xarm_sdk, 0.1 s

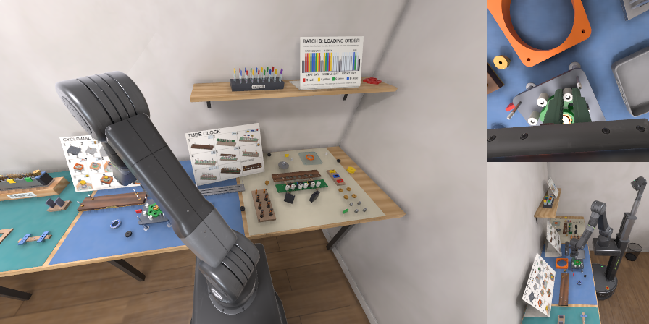R 423 294 82, 0 0 -100, -36 -93 0, 13. Base. Head -9 41. Camera -86 -11 723, 74 -11 -66, -15 -99 0
arm.set_servo_cartesian([423.3, 293.9, 82.4, 180.0, 0.0, -20.9])
arm.set_gripper_position(102)
base.move(0.0, 0.0, 0.0)
head.move(-8.5, 41.4)

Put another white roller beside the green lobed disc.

arm.set_servo_cartesian([423.1, 294.8, 82.7, 179.9, 0.1, -21.0])
arm.set_gripper_position(202)
